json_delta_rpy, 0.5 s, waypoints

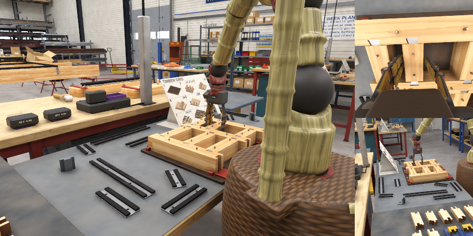R 551 -222 65, -1 0 -100, -97 -23 1, 63. Base. Camera -278 592 436, 78 -56 -27, -58 -82 0

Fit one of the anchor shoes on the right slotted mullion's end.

{"arm": {"position": {"x": 12.8, "y": -13.7, "z": 52.5}, "rotation": {"roll": -0.5, "pitch": 0.2, "yaw": 2.0}, "grip": 0.52}, "base": {"forward": 0.1, "left": 0.1, "turn_left": 0.0}}
